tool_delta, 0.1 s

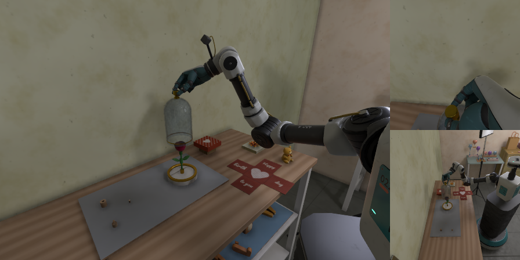R -72 145 729, -62 64 -44, -58 0 82, 10, tips 15 29 124, 16 64 126, 6 45 63, -10 43 56, -22 41 51. Base. Camera 540, -1 38 92, 100 3 0

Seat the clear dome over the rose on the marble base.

R477501516500500500490t504524492i503478492m500500501r500499500l500500500 B500500500
